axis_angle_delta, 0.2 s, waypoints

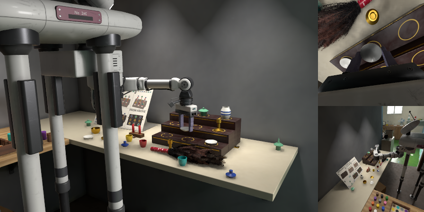R 669 -99 111, 0 0 -100, 26 96 0, 57. Base. Camera -444 -776 485, 78 59 -20, 60 -80 -2

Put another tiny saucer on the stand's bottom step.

position: 0.8 0.0 -0.8; rotation: 0.00 0.00 1.00 9.0; gripper: 4.7
base: 0.0 0.0 0.0
